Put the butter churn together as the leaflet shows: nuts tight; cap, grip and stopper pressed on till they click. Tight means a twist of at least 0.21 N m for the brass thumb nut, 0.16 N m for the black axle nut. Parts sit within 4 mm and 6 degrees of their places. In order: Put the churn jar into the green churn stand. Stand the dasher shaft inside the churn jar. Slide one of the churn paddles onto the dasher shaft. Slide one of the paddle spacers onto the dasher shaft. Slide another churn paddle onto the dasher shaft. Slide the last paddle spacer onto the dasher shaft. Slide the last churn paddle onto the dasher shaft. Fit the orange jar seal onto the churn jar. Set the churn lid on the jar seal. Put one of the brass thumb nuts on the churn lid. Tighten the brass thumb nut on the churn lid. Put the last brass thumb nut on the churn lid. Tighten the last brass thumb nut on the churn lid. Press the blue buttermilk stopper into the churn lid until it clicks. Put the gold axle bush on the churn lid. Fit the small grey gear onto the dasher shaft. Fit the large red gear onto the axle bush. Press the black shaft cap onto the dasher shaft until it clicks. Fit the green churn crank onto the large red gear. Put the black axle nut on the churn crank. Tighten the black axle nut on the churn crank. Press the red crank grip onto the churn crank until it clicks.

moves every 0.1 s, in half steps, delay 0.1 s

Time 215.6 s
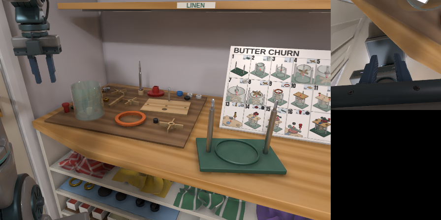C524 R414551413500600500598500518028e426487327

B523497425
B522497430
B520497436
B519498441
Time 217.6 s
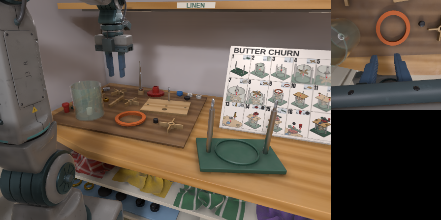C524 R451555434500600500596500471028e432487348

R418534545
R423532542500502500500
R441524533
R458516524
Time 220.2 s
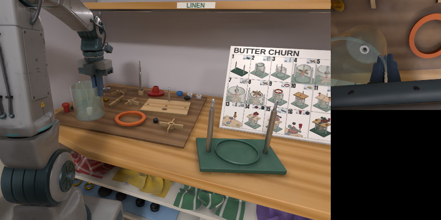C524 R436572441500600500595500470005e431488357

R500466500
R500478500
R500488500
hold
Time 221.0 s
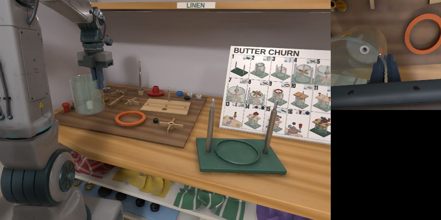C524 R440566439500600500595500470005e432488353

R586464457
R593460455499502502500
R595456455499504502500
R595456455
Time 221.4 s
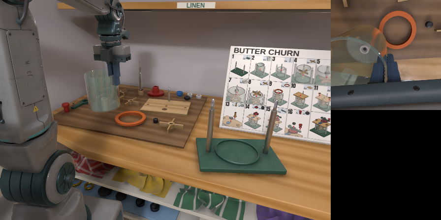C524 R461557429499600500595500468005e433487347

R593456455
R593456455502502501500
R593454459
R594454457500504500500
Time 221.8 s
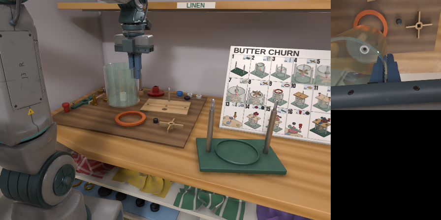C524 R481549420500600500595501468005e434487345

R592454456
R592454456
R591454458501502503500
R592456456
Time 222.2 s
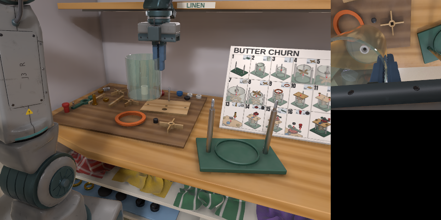C524 R498541413499600500594501466005e437487349

R592456456500504500500
R593458455
R593460455
R593462453502502501500
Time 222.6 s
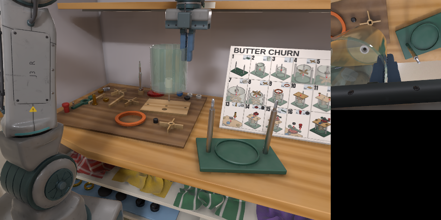C524 R519532402499600500594501465005e444489357

R592464450500504500500
R593468448
R593472446499502502500
R592480444
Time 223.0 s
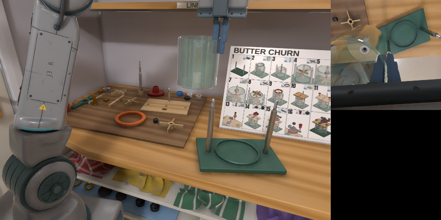C524 R536526393499600500593501464005e457494366

R591490441500502500500
R583502441
R574510442500502500500
R555516455
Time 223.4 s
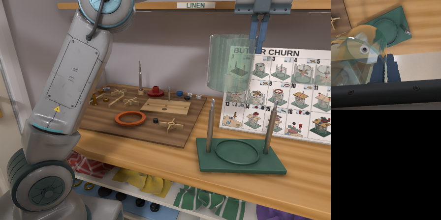C524 R554526381499600500593500463005e474501367

R538516468
R516508484
R504502495
R497496501501502503500
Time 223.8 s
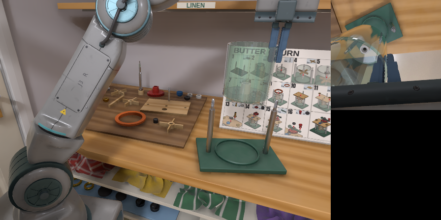C524 R560529377500600500593500462005e478503366

hold
hold
hold
hold
hold
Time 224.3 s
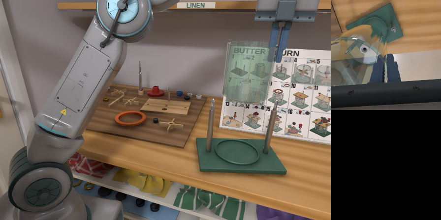C524 R559529377499600500592501462005e479503366

R496496501
hold
hold
hold
R503520499
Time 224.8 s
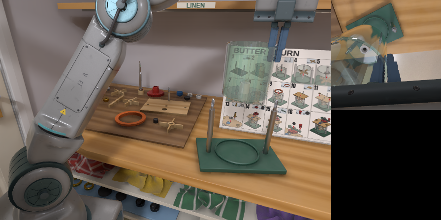C524 R559529377499600500592501462005e478503366

R506544500500500500500
R504566501
R499576502
R498586499
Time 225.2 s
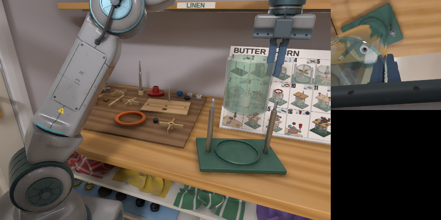C524 R560544377501600500592499461005e474501367

R498592499
R498592499
R497584501e498504514
R497566501
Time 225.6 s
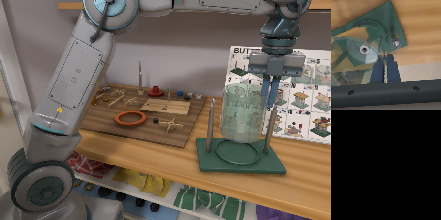C524 R560561377501600500592499461005e472500369

R497548501
R498524499
hold
hold
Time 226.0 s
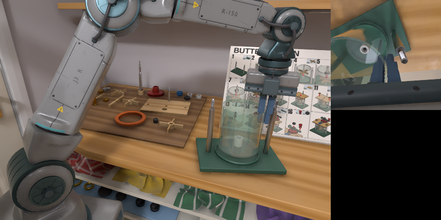C524 R560568377500600500592500461005e473501370

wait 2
R497506501501498503500
R497518503
R497522503
R497516501
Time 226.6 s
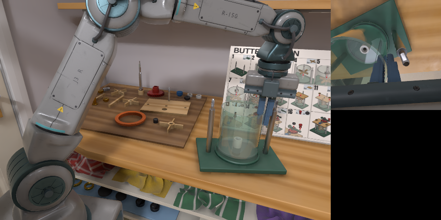C524 R560571378500600500593500462005e473501370

R498508499
hold
hold
hold
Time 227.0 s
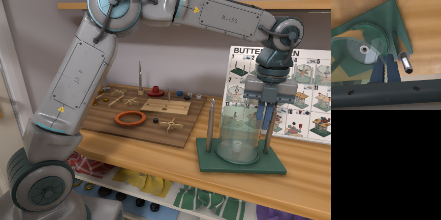C524 R560573377500600500593501462005e473501370

R497502501498500499515
hold
hold
hold
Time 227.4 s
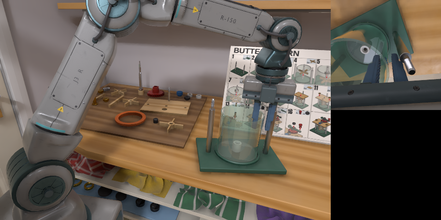C524 R560573378500600500593500462020e473501370

R501486498
R500460500
R497434501503500499500
R492418506
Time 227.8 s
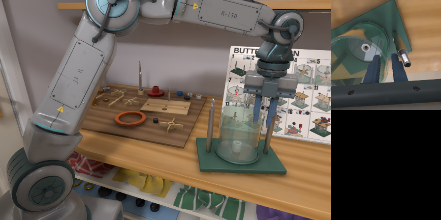C524 R560563378500600501593500462020e472500369

R477420518504500499506
R457432534507500498500
R441450550509500497500
R434466560509498497500
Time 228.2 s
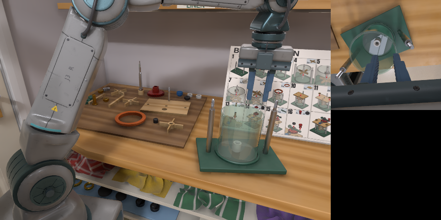C524 R550551386502600506593500462026e464496366

R434482567509498497500
R433494571509498497500
R432502572509498497500
R435510571509498497500
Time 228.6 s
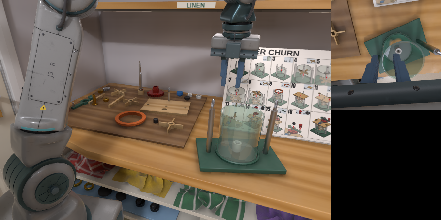C524 R536550400505599512593500464026e453491362

R437514572509498497500
R438518572510498495500
R440522575510498495500
R440524573509498497500
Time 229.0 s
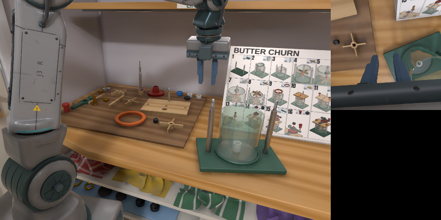C524 R524554415508598519594499465026e445489358

R442526574511498497500
R442528574511498497500
R442528574509498497500
R444528574509498497500
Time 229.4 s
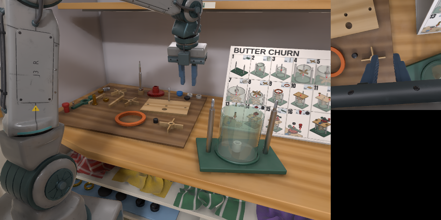C524 R513559428509596525594500466026e441489357

R444530574509500497500
R444530574511500497500
R444528574511498497500
R446528575509498497500
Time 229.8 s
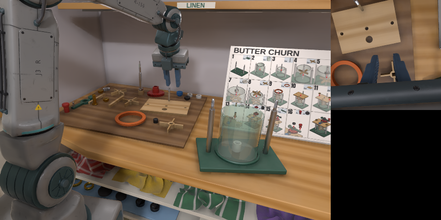C524 R500566445511594532594500466026e440489359

R445528577510498495500
R445526577510498495500
R443522576511498497500
R445520579511498497500
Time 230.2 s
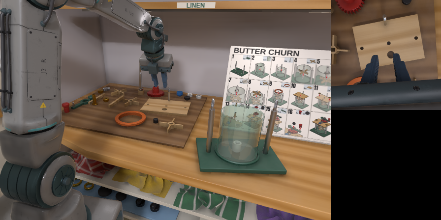C524 R490570459513592538594500467026e439490365

R445518579509498497500
R445514579509498497500
R445510579511498497500
R444506581511498497500
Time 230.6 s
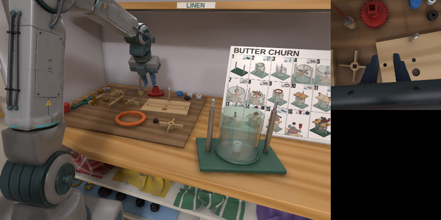C524 R479574475515589544595500468026e438492373

R444500581510498495500
R445494579510498495500
R450490568509498497500
R462490553507500498500
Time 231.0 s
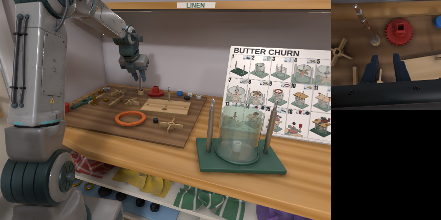C524 R467573491517585550595499469026e434495381

R478494535504500499500
R490496518
hold
hold
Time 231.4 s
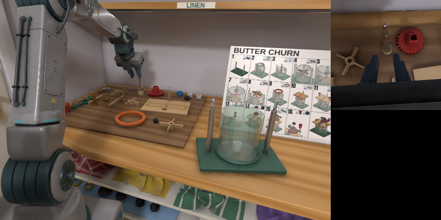C524 R464572496517584552595500469026e433496384

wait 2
R501500498
R503500499
R503500499
R503500499
hold
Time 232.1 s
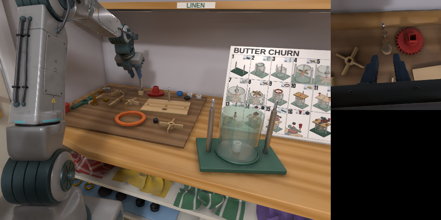C524 R465572495517584552595500469026e434496384

hold
R506512515502502501500
R512524529
R515532539500502500500
R513530536
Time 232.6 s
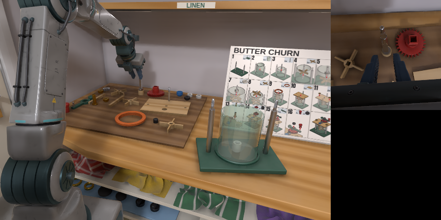C524 R466575499517584552595500469026e434499389

R509524530
R506518521
R503508509
hold
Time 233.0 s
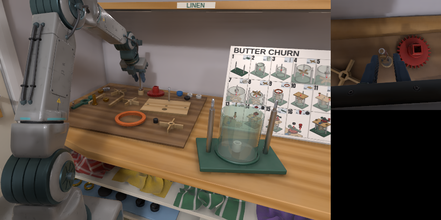C524 R468580505517584552595500468026e435502394

hold
R500500500500500500474
hold
hold
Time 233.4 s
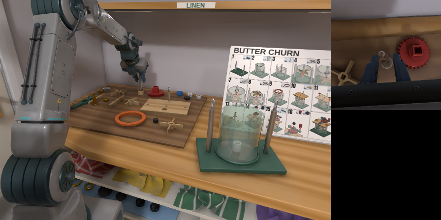C524 R468580505517584552595500468009e435502394

hold
R500496500
R500480500
R500460500
R501454498
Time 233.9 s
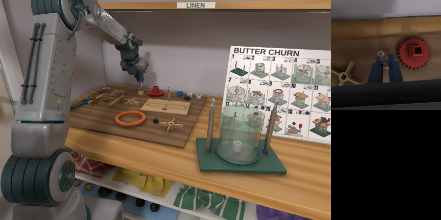C524 R468576505517584552595500468010e435501393

R500460500
R502476501
hold
hold
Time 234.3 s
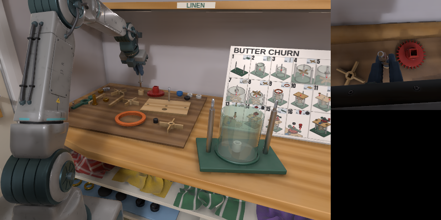C524 R468571505517584552595500468010e435500392

hold
R493502477504500499500
R486502451507498498500
R489494431507496498500
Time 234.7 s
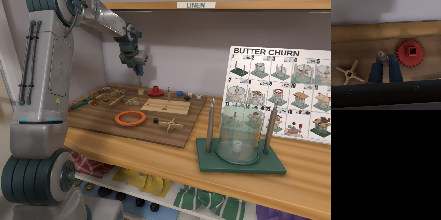C524 R467571500518582554595500469010e434498387

R496486429504496499500
R507478428504496499500
R512468430
R521462435503498499500
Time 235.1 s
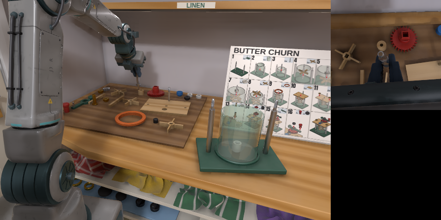C524 R468567486517580557596500471010e434491372

R526462439500496500500
R530460440500496500500
R533456444500496500500
R535458444
